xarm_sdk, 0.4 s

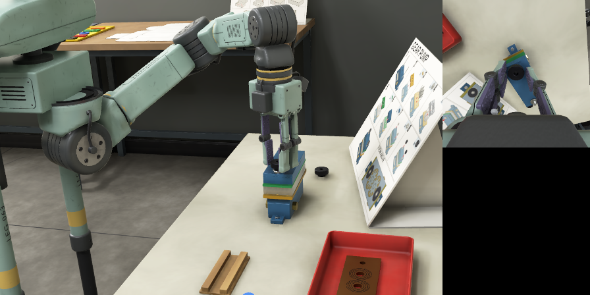R 649 7 982, 0 0 -100, -89 45 -1, 36. Base. Camera 920 -1076 1406, -31 89 -34, 95 31 -7
arm.set_servo_cartesian([649.0, 7.0, 981.6, -179.7, 0.0, -116.9])
arm.set_gripper_position(255)
base.move(0.0, 0.0, 0.0)

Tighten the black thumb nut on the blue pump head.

arm.set_servo_cartesian([649.0, 7.0, 981.6, -179.7, 0.0, -115.4])
arm.set_gripper_position(142)
base.move(-0.1, 0.0, 0.0)
